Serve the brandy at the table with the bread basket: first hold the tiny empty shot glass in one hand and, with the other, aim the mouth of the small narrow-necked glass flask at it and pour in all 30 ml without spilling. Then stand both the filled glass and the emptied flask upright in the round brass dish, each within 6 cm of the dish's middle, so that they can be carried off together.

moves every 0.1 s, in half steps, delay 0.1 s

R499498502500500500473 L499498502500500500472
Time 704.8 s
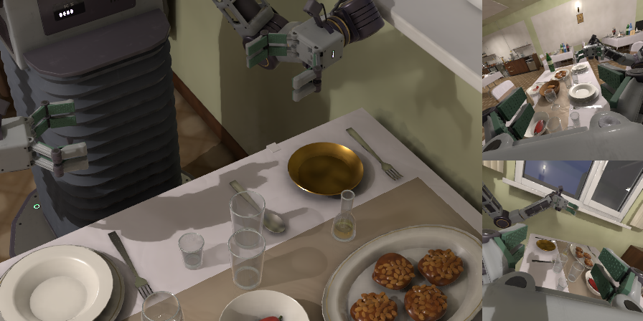C544 R431728509594507533533495406112e320778554 L514718538425507434434499575112e515776643

R504506500497502510500 L501518503507496492500
R514518499492506525500 L504550505516488481500
R524528498489512538500 L510578506523480476500
R530540497487516546500 L518600508529472475500e503504562
R536550494488520548500 L525614508528466477500e490512568
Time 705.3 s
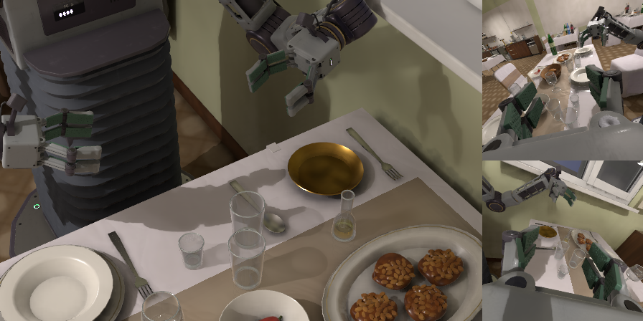C544 R437735508591534524527496404085e314768544 L516734538439530427423499564084e517776654

R540556491491524546500 L531618507524460484500e476516572
R541562489496528539500e517470455 L538616506518452490500e460522572
R543566490497532533500e533492468 L548612505510448494500e443528566
R546572492499532525500 L554606504502446497500e430532552
R550576494500530519500 L557596501497444498500e419534536
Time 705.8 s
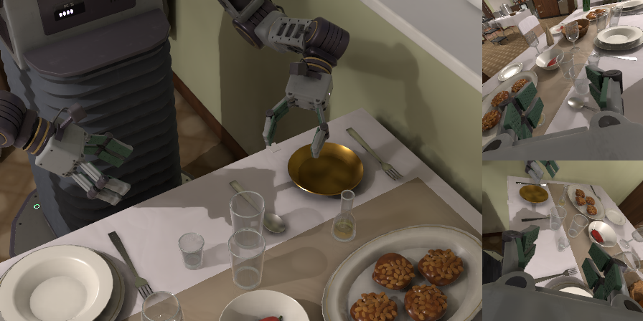C544 R449754505577564500502498400085e319762533 L528767539479545413403500524084e504783673

R550580494502526513500 L558584497496446500500
R548580493500520507500 L556570491496450500500
R544576496501514503500 L550556490498456499500
R539570500502510501500 L544540489503464499500
R532562500 L535528488504472500500
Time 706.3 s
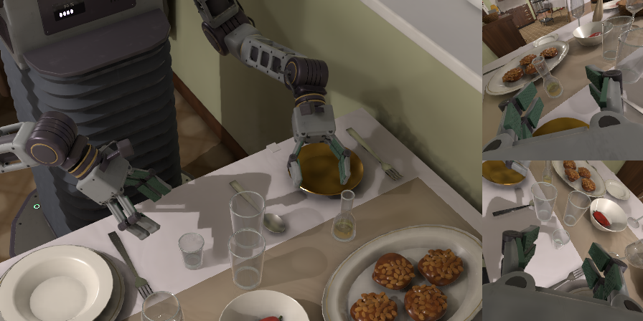C544 R461773503572569489486500401085e328768535 L542785537515543411401500484084e489789674

R527552502499500502500 L528518488506478501500
R517534503 L517510491506486501500
R506510501500500500500
hold
L499496502
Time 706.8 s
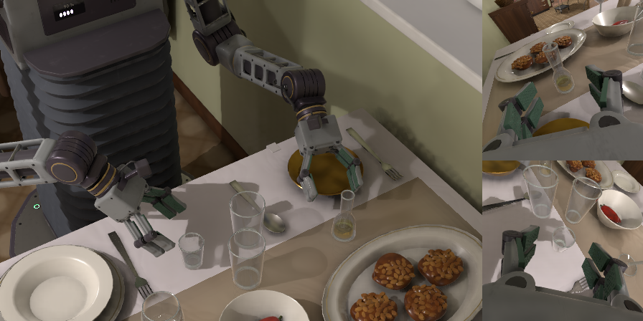C544 R466783503571570489485500401085e332772537 L547789535526547416404500471084e483792666

hold
hold
L499496502
R499496502 L499494502
hold
hold
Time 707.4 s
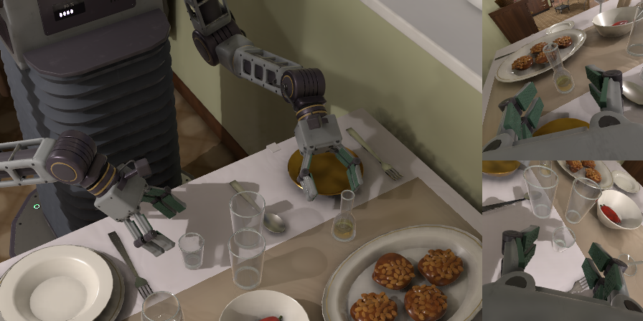C544 R466783503571570489485500401085e332772537 L547788535526547416404500470084e483792666

R502498501 L501498498
R512512500 L506508482
R523528497 L511520465
R528536496 L514526457
R528536496 L514524457
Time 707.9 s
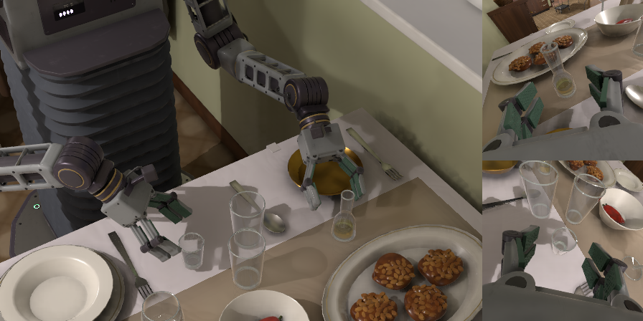C544 R470789502571570489485500401085e336774537 L550793528526547416404500471084e485791661

R524532498 L512520463
R522526499 L510516471
R521522501 L505514475
R517516498 L505510480
R507508500 L504504489
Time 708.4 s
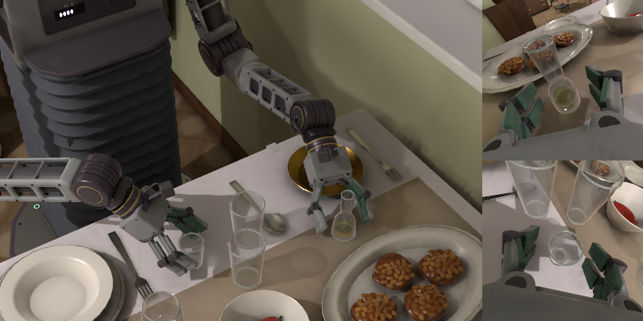C544 R477797501571570489485500401085e342776538 L553798519526547416404500471084e487791653

hold
hold
R499496502500500500460 L496496502500500500460
R499496502500500500460 L499496502500500500460
R499496502500500500460 L499498502500500500460
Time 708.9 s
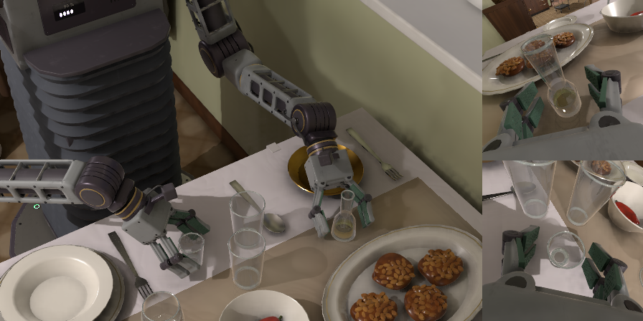C544 R477797501571570489485500401076e342776538 L553798519526547416404500471068e487791653

R499498502500500500460 L499498502500500500460
R499498502500500500460 L497498501500500500460
R499498502500500500490 L497498501500500500490
R499498502500500500490 L499498502500500500490
R499498502500500500490 L499498502500500500490
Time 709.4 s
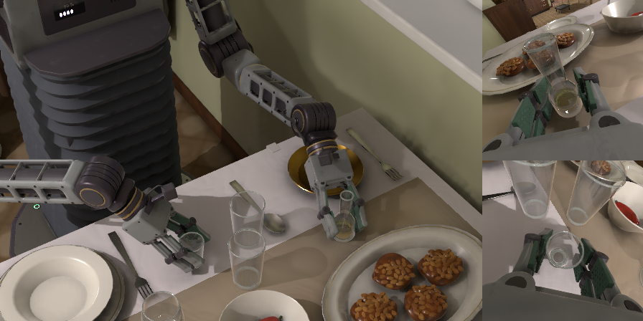C544 R477797501571570489485500401049e342776538 L553798519526547416405500470047e487791653

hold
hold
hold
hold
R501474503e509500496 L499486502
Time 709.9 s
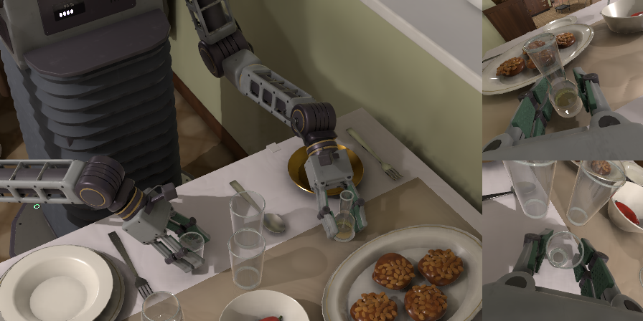C544 R477797501571570489485500401049e342776538 L553798519526546415405500470047e487791653

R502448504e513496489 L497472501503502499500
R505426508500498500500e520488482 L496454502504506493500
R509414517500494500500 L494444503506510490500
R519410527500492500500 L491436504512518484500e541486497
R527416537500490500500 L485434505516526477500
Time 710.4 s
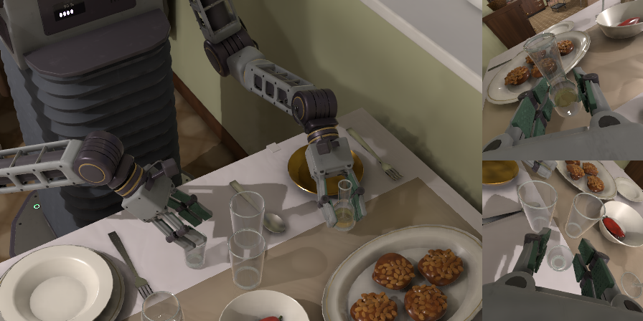C544 R479778505571570491488500401051e347773534 L551787519523550416403510478047e493789653

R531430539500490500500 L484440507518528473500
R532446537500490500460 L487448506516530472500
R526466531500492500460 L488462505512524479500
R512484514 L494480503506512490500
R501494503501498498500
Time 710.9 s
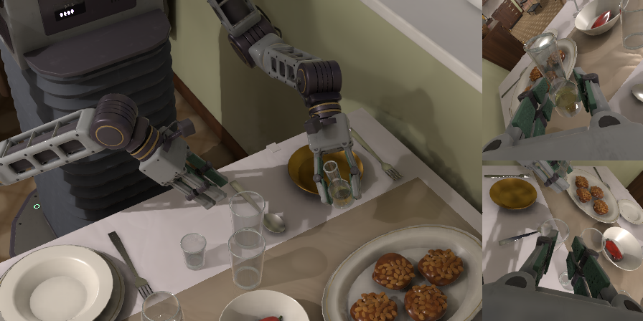C544 R487766513571570496496499400008e356770530 L549776520517556419405531502047e506783654

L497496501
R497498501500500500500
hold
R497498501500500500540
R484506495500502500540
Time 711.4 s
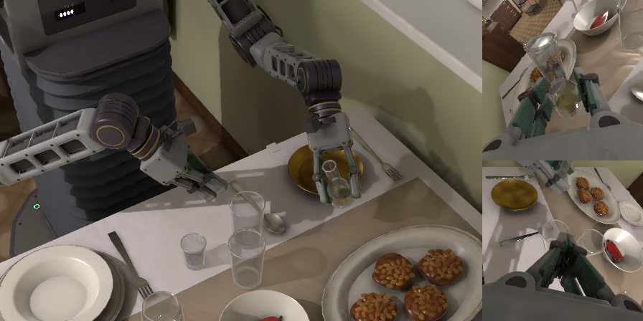C544 R487766513571570497496500400000e356770530 L549776520516556419405531502047e506783654

R466518487500504500540
R450530478500508500540
R441538474500508500540
R441538474498508499535
R447534476498508499500
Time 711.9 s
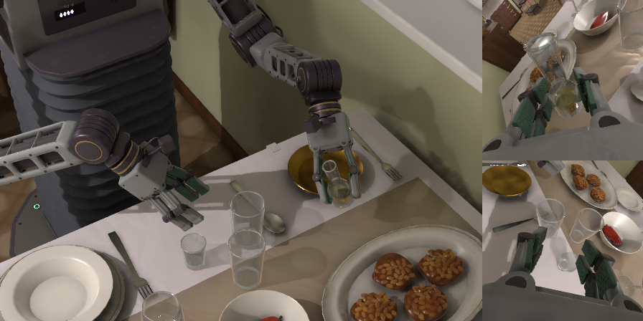C544 R474775507571570492490500401081e342772533 L548776520516556419405531502047e506783654

R454530480500508500500
R459526483500506500500
R474516489500504500500
hold
hold
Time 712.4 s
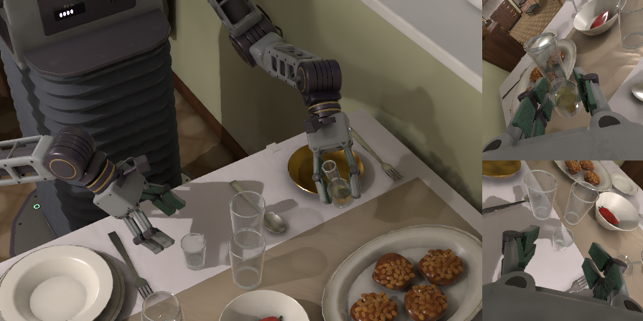C544 R466781503571570489485500401085e332771536 L548776520517556419405531502047e506783654

R514516499
R528536496
R534544497e535520511
R533542496
R529536498
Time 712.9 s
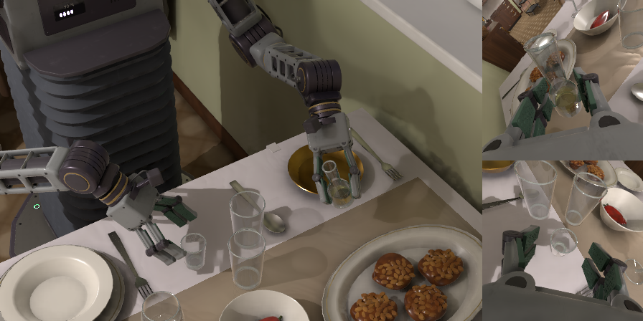C544 R473791502571570489485500401085e339775538 L548776520517556419405531502047e506783654

R524528498
R520524498
R515520497
R507510500
hold
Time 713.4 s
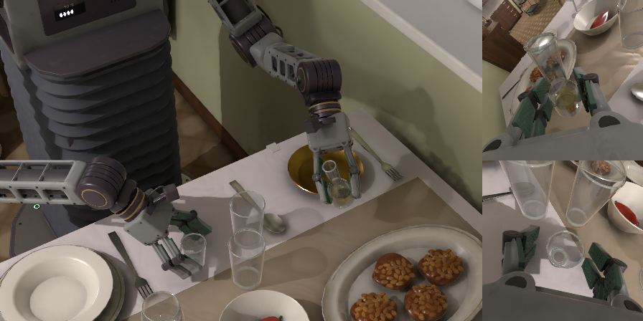C544 R478798501571570489485500401085e343776539 L549776520516556419405531502047e506783654

hold
R499496502500500500460
R499496502500500500460
R499496502500500500460
R497498501500500500460
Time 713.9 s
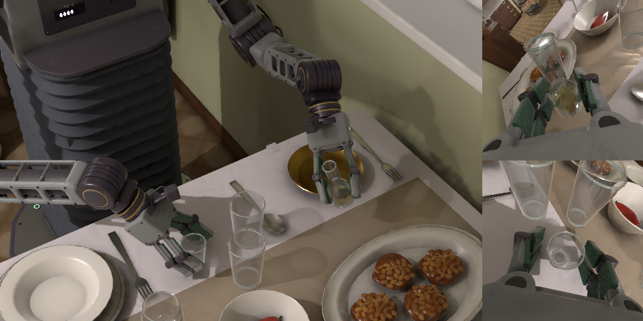C544 R478797501571570489485500401049e343776539 L549776520516556419405531502047e506783654

R497498501500500500460
R497498501500500500490
R499498502500500500490
R499498502500500500490
hold
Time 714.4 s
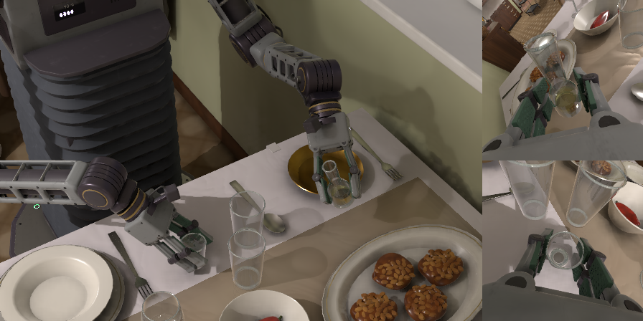C544 R478797501571570489485500401044e343776538 L548776520516556419405531502047e506783654

hold
hold
hold
R499476502 L499494502
R500450504 L496490502501502498500
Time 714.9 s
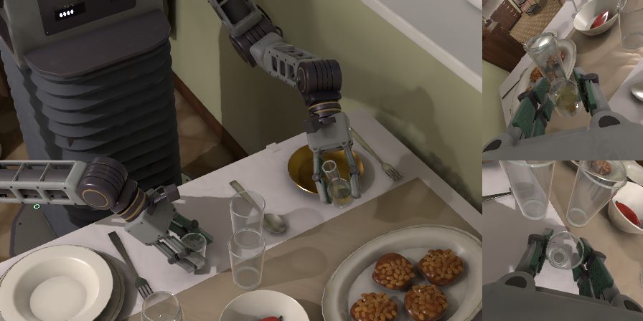C544 R478796501571570489485500401044e344776538 L548776520516556419405531502047e506783654

R502428508500498500500 L494484503503508495500
R503418515500494500500 L491480504504512489500
R508412526500490500500 L487474506507520483500
R516416535500488500500 L482470508510528478500
R523430539500488500500 L481468509510530476500
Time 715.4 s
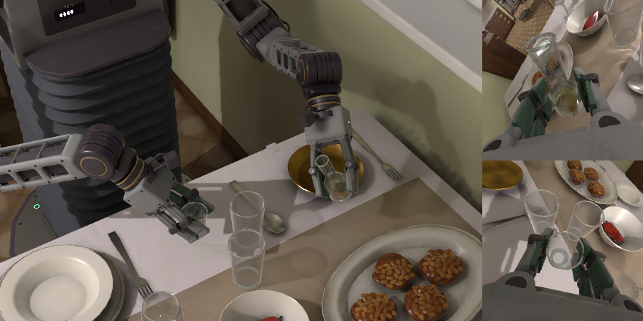C544 R480775506571570494491500400044e348772532 L546771521512559420411542518047e513779655

R528444542501488498500e543494490 L481470509511530474500
R533458543501490498500 L482472508511532474500
R537468543500490500500 L482472508511532474500
R543476541500490500500 L482474508508532475500e528476496
R547482542501490498500 L482478508508532475500
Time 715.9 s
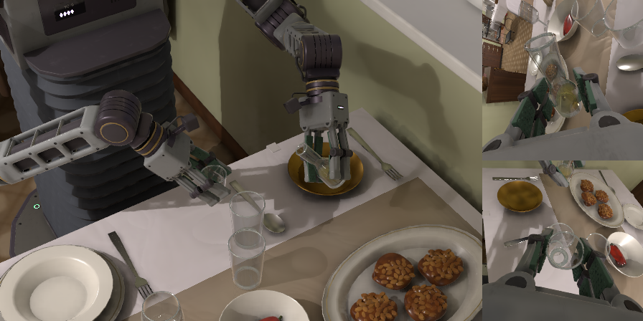C544 R491765518571570501501500400044e361770529 L541764523504564424434559546047e523771657

R554488543501492498500 L483482506508532475500
R558494539498492499500 L484482507507530476500
R556498535498494499500 L487486506506526478500
R552500530501496498500e553498513 L488490505504522481500
R548502526501496498500e547498514 L490492506505518484500
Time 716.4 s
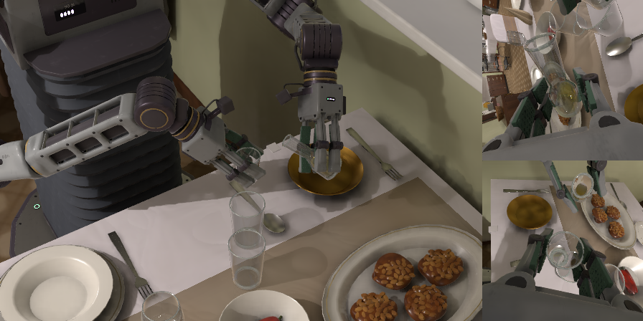C544 R507764527571570506508500400044e375768531 L537761525499569427463567564047e530765657

R541504522e540496512 L491492504503516488500
R532502517 L492494502503512490500
R523502511 L495498501502508492500
R510500506
hold
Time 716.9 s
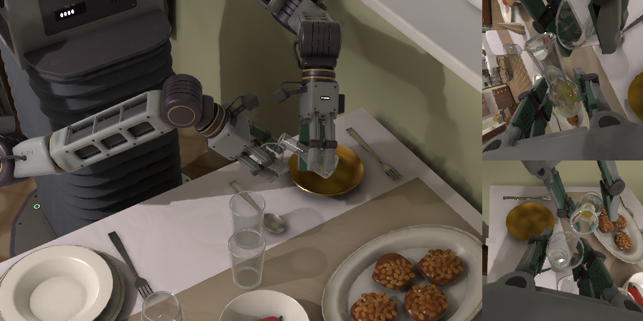C544 R516766531571570507509500400044e383767533 L536761525498571429475568569047e532763657

R497496501
hold
hold
hold
L495494501
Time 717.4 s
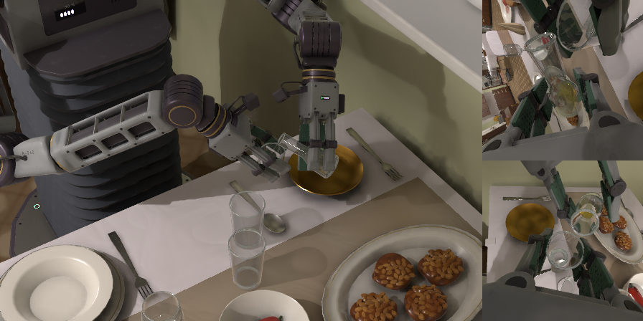C544 R516766531572570507509500400044e383767533 L536760525498571429475568569047e532763657

R496494500
hold
hold
hold
L502492492492508490500
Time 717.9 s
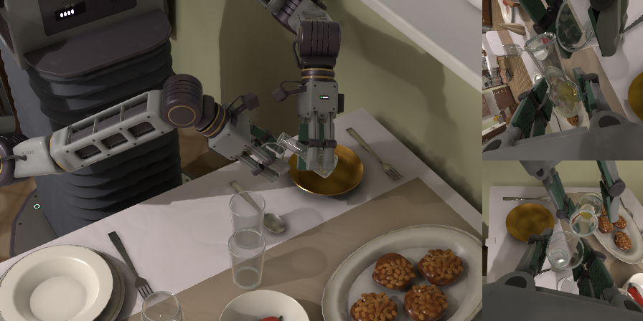C544 R515766531572570507509500400044e383767533 L536760525498571429475568569047e532763657

L505490484482516480500
L501488482479518476500e493508512
L495488485478516475500e490510513
L493486489479514476500e493508517
L492484493481512477500
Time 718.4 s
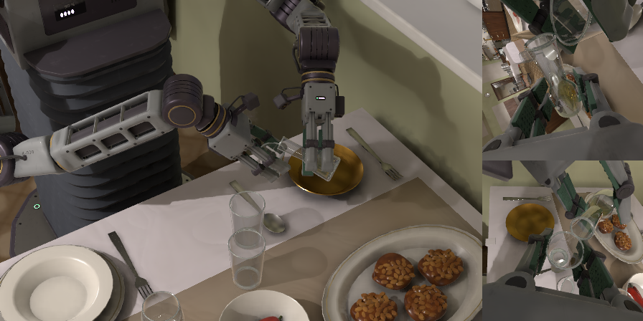C544 R515766531572570507509500400044e383767533 L536758521499557418501582557047e530764661

L494482494483508481500
L493484496486506485500
L495486497488504488500
L496488500492504490500
L496490500492504493500
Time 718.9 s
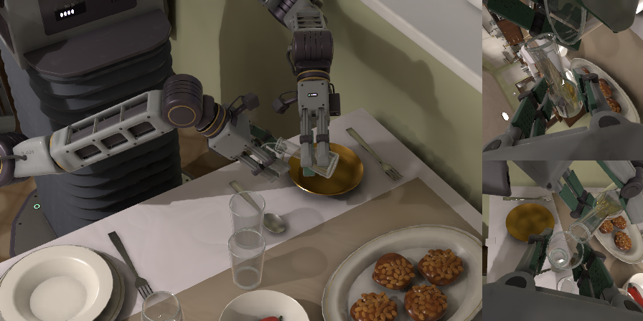C544 R515766531572570507509500400044e383767533 L536755519501546411516588546047e530765665

L496490500494502494500
L496490500494502494500
L496492500494502494500
L496492500494502494500
L495492501495502492500
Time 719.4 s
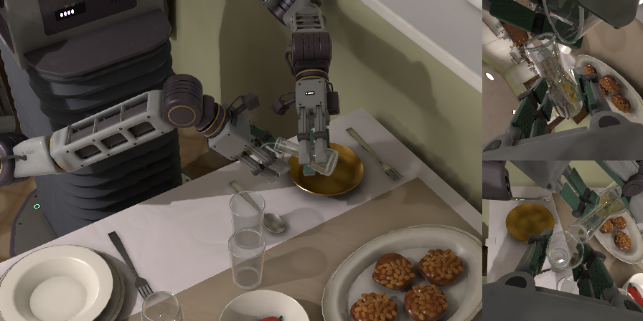C544 R515766531572570507509500400044e383767533 L535753519502541409522589540047e529765666

L495492501495500492500
L496492500494500494500
L496490500494502494500
L495490501495502492500
L495490501493502491500
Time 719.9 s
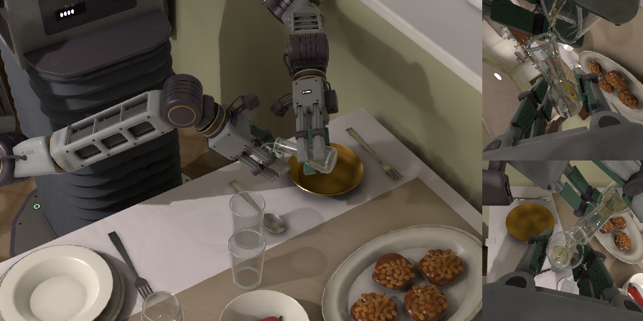C544 R515766531572570507509500400044e383767533 L535752519503536407528589535047e529765668

L495488501492502490500
L495488501492502490500
L494488503492502490500
L494488503490502489500
L494486503488500488500
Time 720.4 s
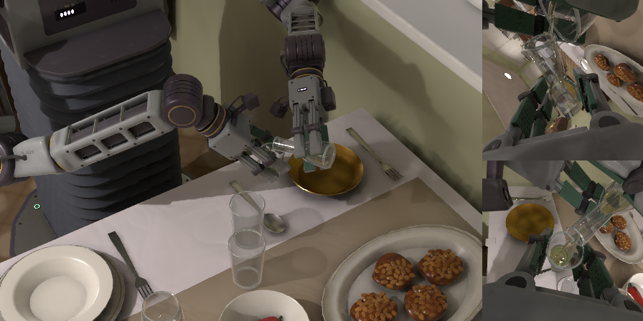C544 R515766531572570507509500400044e383767533 L534750519504528404537589527047e528766670

L492486502489500487500
L491484504488502486500
L491484504488502486500
L492486505486500485500
L491484507487498483500
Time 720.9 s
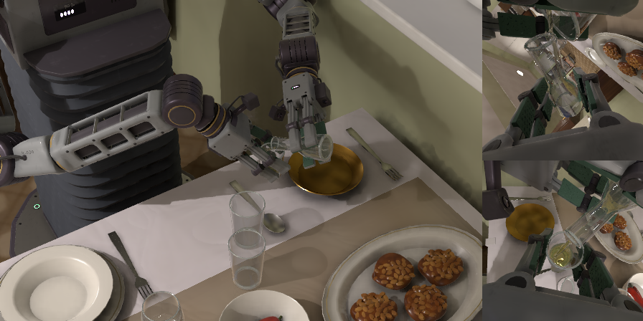C544 R515766531572570507509500400044e383767533 L532747520506515401549586516047e526767673

L489484507487498483500
L490484506486500485500e480518502
L490486506488500486500e474524501
L491488507489498487500e473524498
L491490507491498488500e475520499
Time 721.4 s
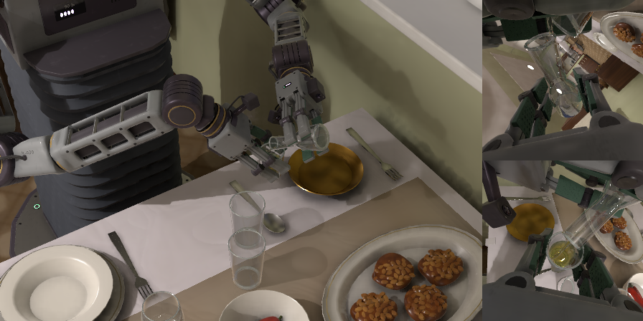C544 R515766531572570507509500400044e383767533 L531744522509503400561579507047e519773675

L492490505493498491500e481516496
L495492501496500495500e485512494
Le492506493
L497496501
hold
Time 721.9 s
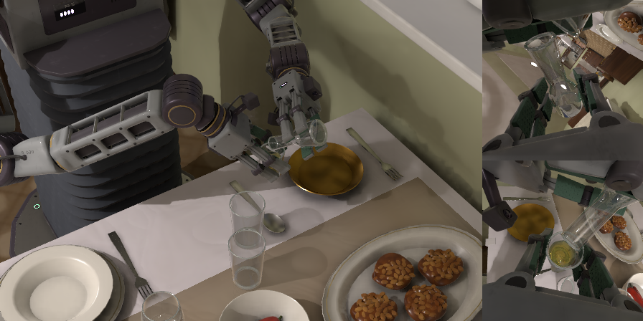C544 R515766531572570507509500400044e383767533 L530743522509499400564577505047e516776675

hold
hold
hold
hold
hold
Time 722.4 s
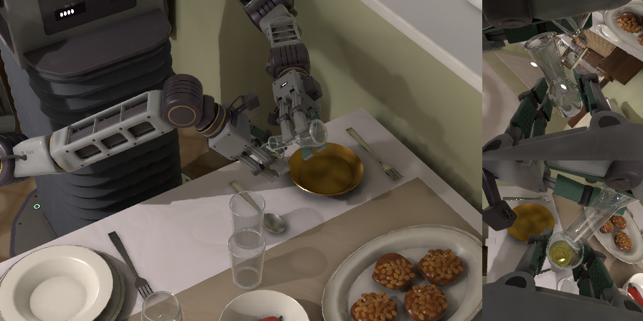C544 R515766531572570507509500400044e383767533 L530743522509499400564577505047e516776675

hold
R503506506500492500500 L500504519502498517500
R511516513500486500500 L506512536504496540500
R520522521500482500500 L510518550505496554500
R525524524498478499500 L511522555507496560500
